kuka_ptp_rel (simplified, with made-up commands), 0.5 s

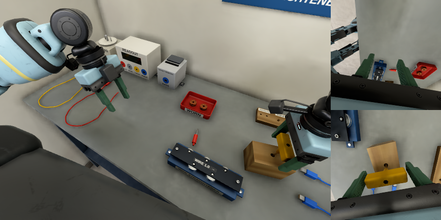R joints 126 46 -105 114 -84 80 -29, 453 -202 106, 0 3 -100, 100 9 0, 89. L joints 85 63 -47 117 102 -98 -48, 417 273 158, -7 -33 -94, 98 -17 -1, 54. Torso joints 430. Base. Camera 174 27 485, 61 23 -76, 36 -93 0

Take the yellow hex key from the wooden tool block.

R: PTP_REL {A1 -0.86, A2 0.03, A3 -0.37, A4 0.02, A5 -0.88, A6 -0.66, A7 0.08}
R: GRIP(64.0)
L: PTP_REL {A1 0.01, A2 -0.05, A3 -0.02, A4 -0.04, A5 -0.02, A6 -0.02, A7 0.01}
